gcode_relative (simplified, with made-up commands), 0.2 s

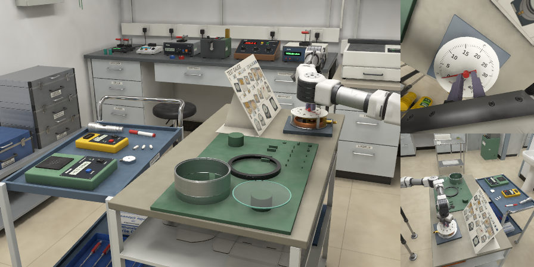R 617 -469 96, 0 1 -100, 76 -66 -1, 19. Base. Camera 422 1338 632, 34 -88 -35, -94 -35 -2

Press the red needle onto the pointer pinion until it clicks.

G91 G1 X0.0 Y0.0 Z0.0 A0.0 B0.0 C0.0 S27.5
